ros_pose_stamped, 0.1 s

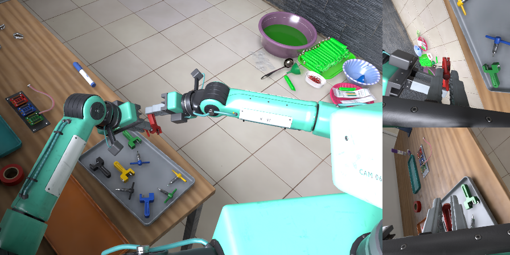R 678 182 143, 35 74 -57, 24 -66 -71, 14. L 607 213 164, 28 -65 -71, 14 76 -64, 11. Camera -38 265 964, 61 -18 -77, -16 -98 10
right_pose: {position: {x: 0.6783, y: 0.1822, z: 0.1431}, orientation: {x: -0.885, y: -0.036, z: -0.217, w: 0.411}}
right_gripper: {position: 0.0139}
left_pose: {position: {x: 0.6066, y: 0.2133, z: 0.1642}, orientation: {x: 0.017, y: 0.924, z: -0.348, w: 0.158}}
left_gripper: {position: 0.0112}

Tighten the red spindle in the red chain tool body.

right_pose: {position: {x: 0.6781, y: 0.1820, z: 0.1429}, orientation: {x: -0.885, y: -0.037, z: -0.216, w: 0.410}}
right_gripper: {position: 0.0003}
left_pose: {position: {x: 0.6065, y: 0.2137, z: 0.1640}, orientation: {x: 0.067, y: 0.921, z: -0.340, w: 0.176}}
left_gripper: {position: 0.0000}
